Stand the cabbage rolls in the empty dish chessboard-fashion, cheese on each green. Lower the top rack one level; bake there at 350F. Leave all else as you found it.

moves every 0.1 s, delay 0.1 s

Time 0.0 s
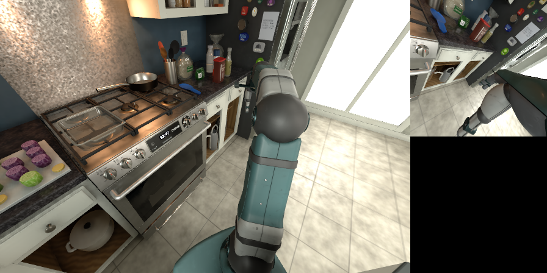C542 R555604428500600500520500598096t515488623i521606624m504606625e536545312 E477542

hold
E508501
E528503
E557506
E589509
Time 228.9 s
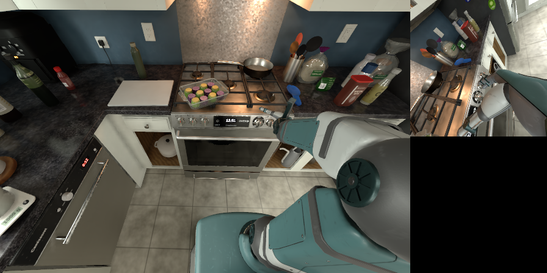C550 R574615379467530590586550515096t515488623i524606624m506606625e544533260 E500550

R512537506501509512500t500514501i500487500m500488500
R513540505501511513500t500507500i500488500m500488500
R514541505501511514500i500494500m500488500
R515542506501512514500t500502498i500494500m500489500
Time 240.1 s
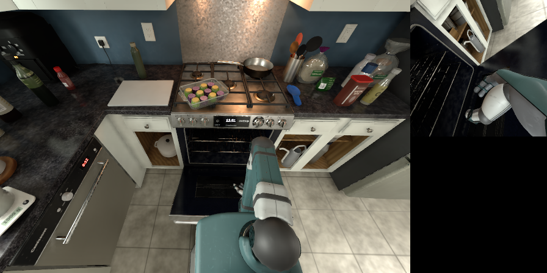C550 R551736348454539580585546527044t515518624i524576625m506576626e558631344 E500550

R491497539503476468500
R493497539503477467500
R493496539504479467500
R492496539504480467500
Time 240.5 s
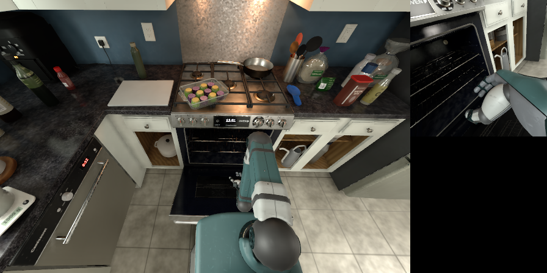C550 R548735362452556567584507554044t515518624i524576625m506576626e556626345 E500550

R492496539504480467500
R492497538504481466500
R491497538505482466500
R490497538506483465500
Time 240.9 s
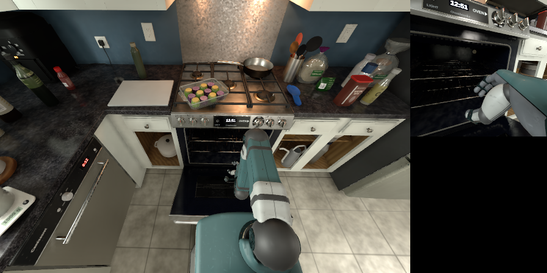C550 R545735381469575558553462576044t515518624i524576625m506576626e550621346 E500550

R491498537506484465500
R491498536506485466500
R492499530505488471500
R493499522505491478500
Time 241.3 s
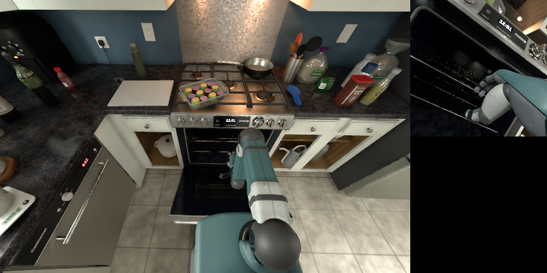C550 R542734395492579561515441579044t515518624i524576625m506576626e547621346 E500550

R496499512503495488500
hold
R500500500
R500500500500500500500
R500500500
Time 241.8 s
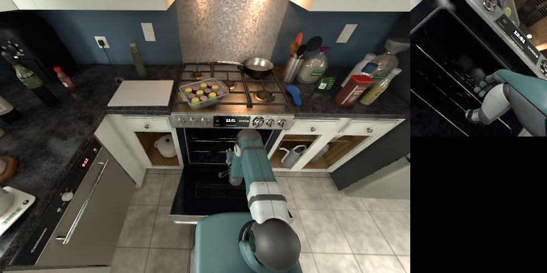C550 R541734400501578563501437578044t515518624i524576625m506576626e545623346 E500550

hold
Rt515505501i501510500m500505501
Rt541527493i502531496m500525502
Rt551549477i503555481m500548496
Rt535564461i502549476m498562481
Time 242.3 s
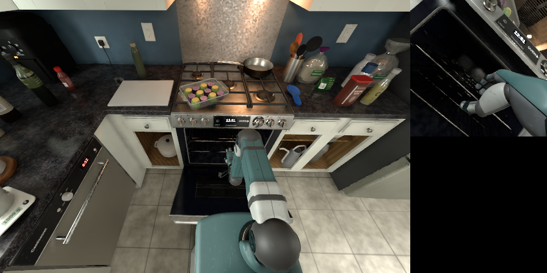C550 R541734399501578563501437578049t545532623i525598624m506592628e545622346 E500550

Rt503562456i501534477
Rt487541469i500514488m498523486
Rt487518487i500506494m499511490
Rt492505497i499494505m500502497
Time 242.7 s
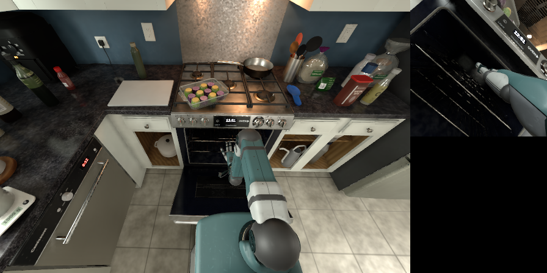C550 R541734399501578563501437578029t562600575i527641599m504647608e545623346 E500550

Rt499499502i498471514m500483509
Rt503496504i497450511m501455514
Rt506494505i497452500m501446504
Rt505495503i499469492m500457495
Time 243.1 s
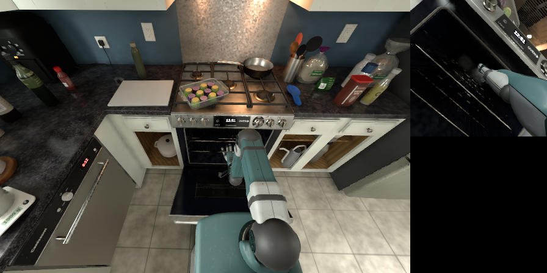C550 R541734399501578563501437578000t560599578i524601613m505617619e545622346 E500550

Rt503498500
Rt501499500m500492496
hold
R500501503
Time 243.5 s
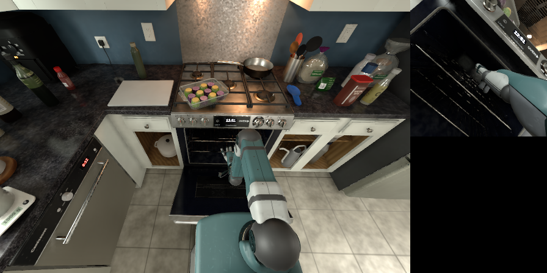C550 R541734399501578563501437578000t564596579i524581605m505585611e545622346 E500550

R500506516
R501512531
R501516542
R501517548
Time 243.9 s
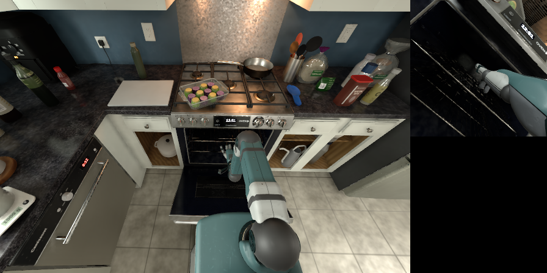C550 R542738411501578563501437578000t564596579i524580605m505584611e545628346 E500550

R500518550
R501517549
R501517543
R501519535
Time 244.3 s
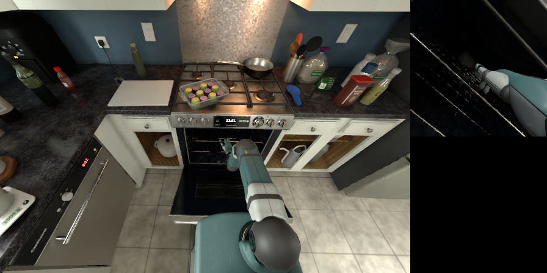C550 R542745430501578563501437578000t564596579i524580605m505584611e545637344 E500550

R500521518
R500521501
R500517486i499498500
R500508474
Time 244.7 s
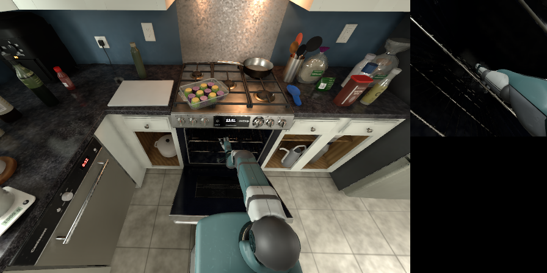C550 R542754436501578563501437578000t564596579i524583606m505584611e545652340 E500550

R499501462i499496499
R499499454
R499500451i500496498
R499500452
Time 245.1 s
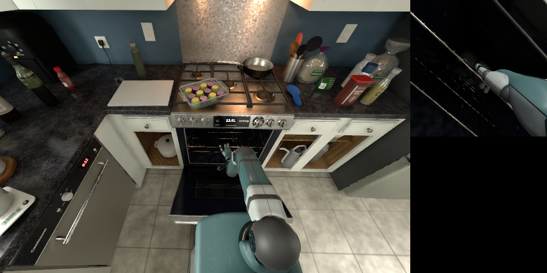C550 R542755420501578563501437578000t564596579i523581606m505584611e545647341 E500550

R499499452
R499499452
R499499452
R499499452
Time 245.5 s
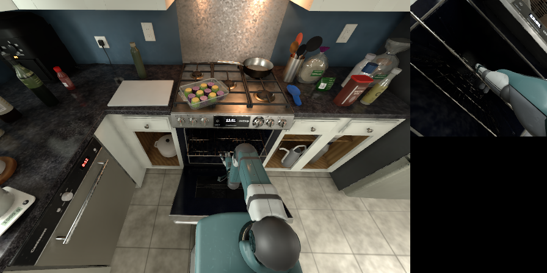C550 R542755399501578563501437578000t564596579i523579605m505584611e545643343 E500550

R499499452
R499500453
R499500455
R499499461i500500499
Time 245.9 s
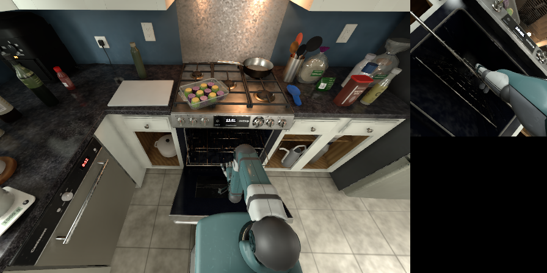C550 R541755379501578563501437578000t564596579i523579605m505584611e545644342 E500550

R499499476
R499497492
R499488502498500500500
R499477507496500500500
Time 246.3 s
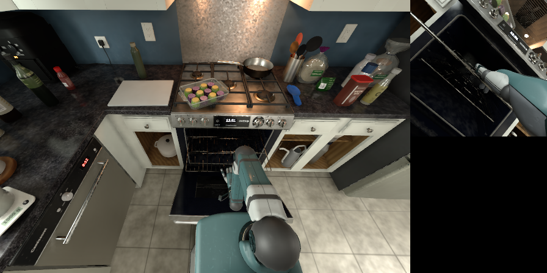C550 R541752371501579562501438579000t564596579i523580604m505584611e545644342 E500550

R498473515494500500500i501500500
R496477526492499500500i500501501
R493486538491498500500
R491493547490498500500
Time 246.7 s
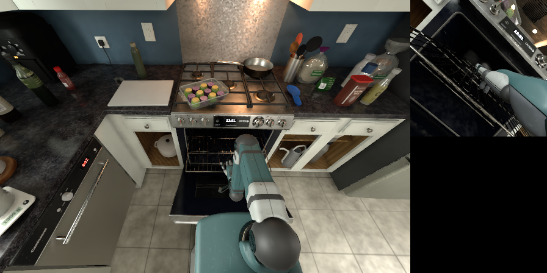C550 R539744381500585553499447585000t564596579i523580605m505584611e543627346 E500550

R490496551490498500500
R490496551490498500500
R491497546491498500500
R492497539492499500500
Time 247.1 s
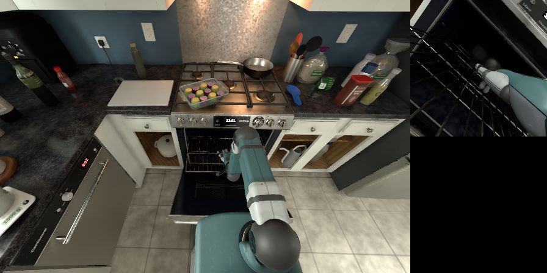C550 R535743402499592540497460592000t564596579i523580605m505584611e541618346 E500550

R495498522
hold
R500500501500500500500
R500500500
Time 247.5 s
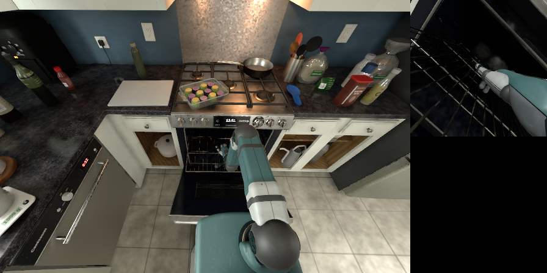C550 R534742408498593536496464593000t564596579i523580605m505584611e540617346 E500550

hold
hold
hold
R500512500
R499523500
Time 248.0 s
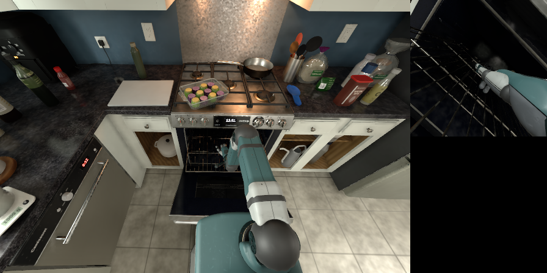C550 R534743408498593536496464593000t564596579i523580605m505584611e540618346 E500550

R499527499
R500525499
R500516499
hold
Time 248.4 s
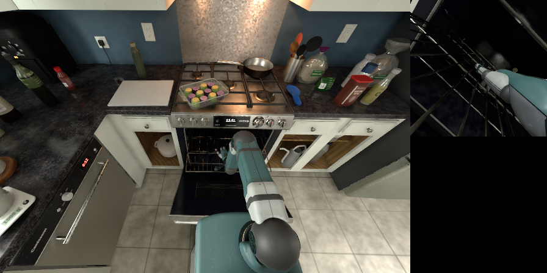C550 R534752408498593536496464593000t564596579i523580605m504585611e540627346 E500550

hold
Ri500487493
hold
R500500500i499488492
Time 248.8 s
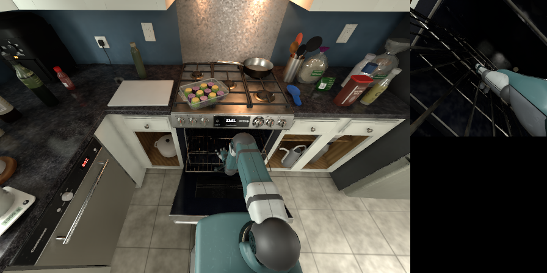C550 R534754408498593536497464593000t564596579i523573601m504585611e540628346 E500550

Ri499490491
Ri500491491
Ri500492490
Ri500498498m500492495
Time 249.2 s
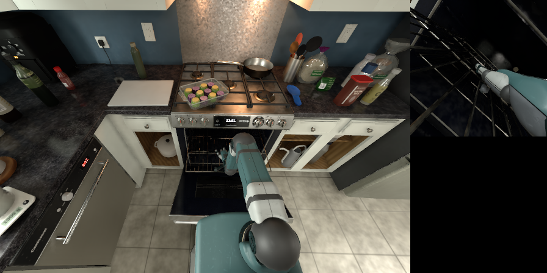C550 R534754408498593536497464593000t564596579i522562592m504584611e540628346 E500550

Rt498501500i500498497m500491494
Rt496502500i500497496m500490495
Rt495502499i500497496m500492496
Rt496502499i500498496m500493496
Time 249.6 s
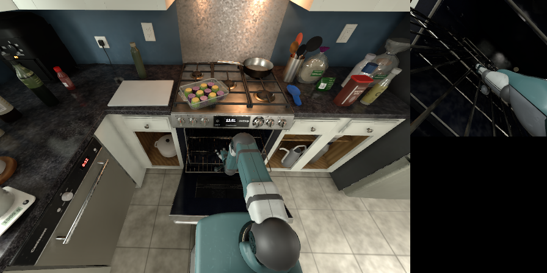C550 R534754408498593536496464593000t562597579i522558587m504575605e540629346 E500550

Rt496502499i500498496m501493495
Rt496502499m501494496
R499499500i500498496m501494495
Ri500498496m500494495
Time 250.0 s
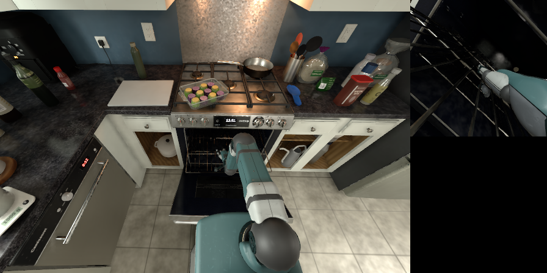C550 R534754408498593536496464593000t557599578i523555583m505567600e540629346 E500550

R499499501t498500500i500498496m500495495
R500500503m500496496
R500500504i500499498
R499500504i500499498m500498498
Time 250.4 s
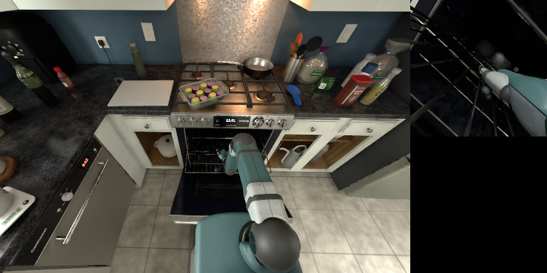C550 R534754408498593536496464593000t554600578i522552578m505560593e540629346 E500550

R499500505i500499498m500497497
R499501506i500499497m500497496
R499501507i500499497m500497495
R499500506i500499496m500497495
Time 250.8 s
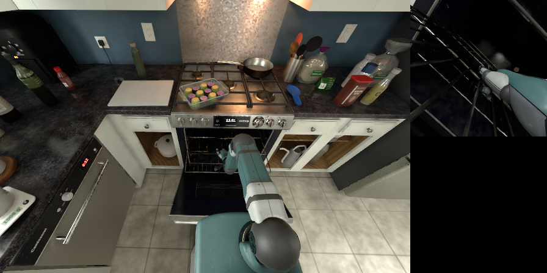C550 R534755411498593536496464593000t554600578i522550576m505557589e540630346 E500550

R499500505i500499496m500497495
R499500504i500499496m500497494
R499500504i501500496m500498494
R499500503i501500495m500498495
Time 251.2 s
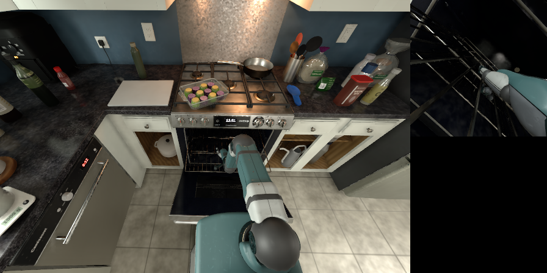C550 R533755412498593536496464593000t554600578i522548572m505553583e540631345 E500550

Rm500499496
Ri500500497m500499496
Ri500500497m500499496
R500499500i500500497m500499496
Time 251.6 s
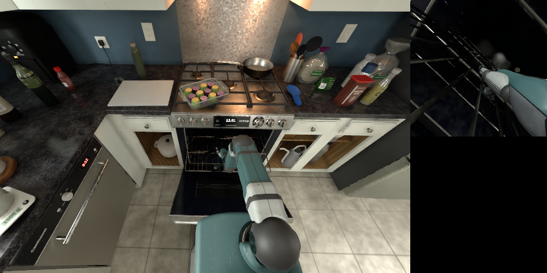C550 R533756413498593536496464593000t554600578i523548567m505551577e540632345 E500550

hold
Rt501500500i500501497m500499496
R499498498t504499501m500499496
R500498494499500500500t505498501i500501496m500499495
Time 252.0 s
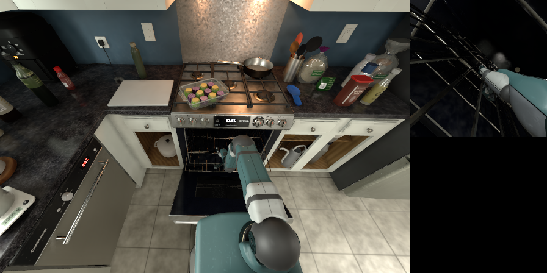C550 R534756413498593536496464593000t555600578i523548564m505549574e540631345 E500550

R500498491t503499500i500501496m500500495
R499498490498499499500t499500500i500501496m500500495
R499497490t497501499i500501496m500500495
R499497489499500500500m500500495
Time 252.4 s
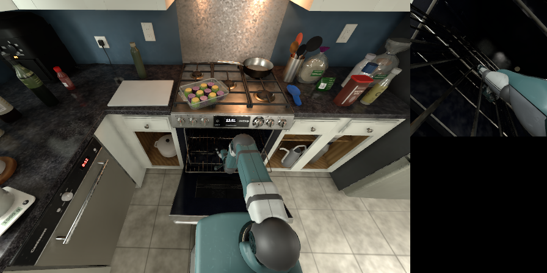C550 R534755410499594534496466594000t558599579i523549561m505549569e540630345 E500550

R499495489t498501499i500501496m500501496
R499493488m500501496
R499490488i500501496m500501496
R499487487t499500500m500501496
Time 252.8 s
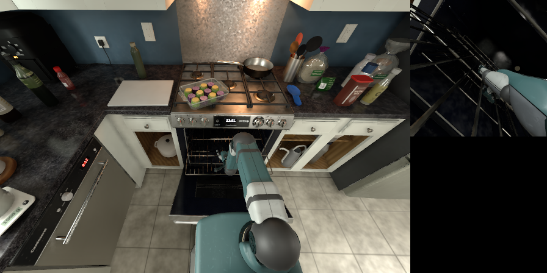C550 R534754405499594533496467594000t555600578i523548559m505549564e540627346 E500550

R499486486i501501496m500501496
R499485484m500501496
R499487480501500500500m500501496
R499491476m500501496
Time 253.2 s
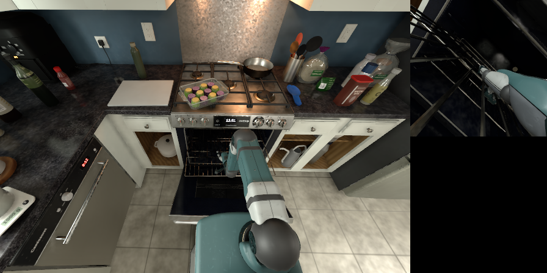C550 R534750399499594533496467594000t554600577i523547557m506548560e540622346 E500550

R500496471501500500500t501500500m500501496
R502497469502500500500t504499501m500502496
R503497468503500500500t507498502m500502496
R503497469503500500500t508497502m500502496
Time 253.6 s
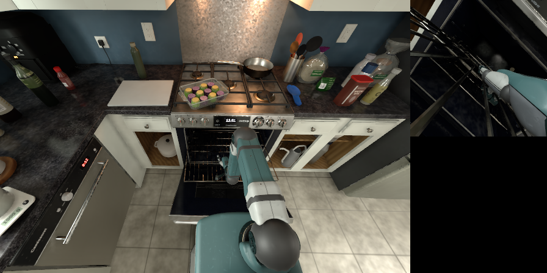C550 R534748388498593535496465593000t555600578i523547557m506547558e540620346 E500550

R503497472504500500500t506497501m499502496
R504494477506501500500m499502496
R504491483506501500500
R502489488504500500500
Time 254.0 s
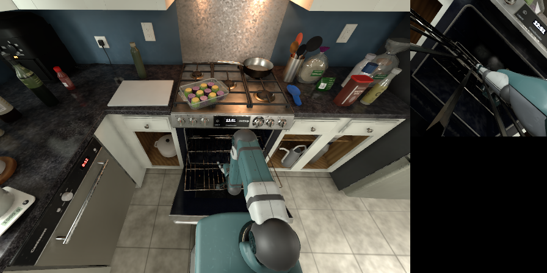C550 R536747377498591541497459591000t563597579i523547557m505546555e541624346 E500550

R501487492
R501486493503500500500
R502488495
R502493497503500499500
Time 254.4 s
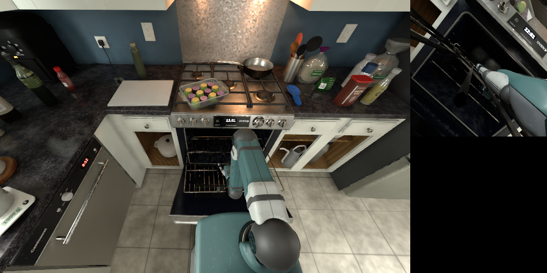C550 R536742372498590544497456590000t562597579i523547556m505545554e540621346 E500550

hold
R502497499503500499500
R502496500
hold
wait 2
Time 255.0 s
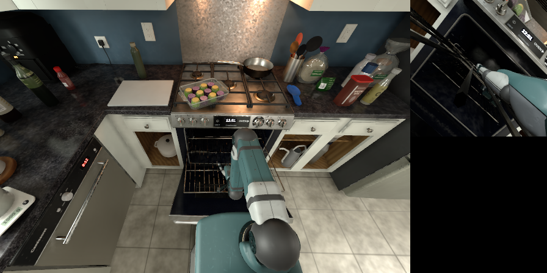C550 R536742372498590544497456590000t562597579i523547556m505545554e540622346 E500550

hold
R503496500
R504496500503500498500
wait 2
R501496489
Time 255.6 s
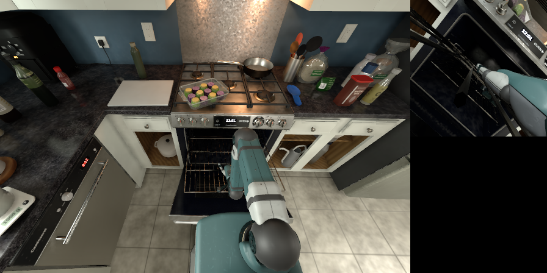C550 R536742372498590544497456590000t562597579i523547556m505545554e541621346 E500550

R502495479
R502495475
R502496476
R502497476
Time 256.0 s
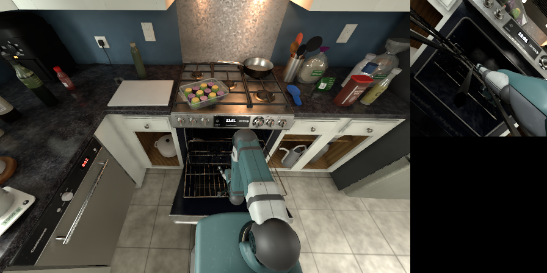C550 R536741363498590544497456590000t562597579i523547556m505545554e541624346 E500550

R501499477503500499500
R501508485
R500518494
R500523498503500499500
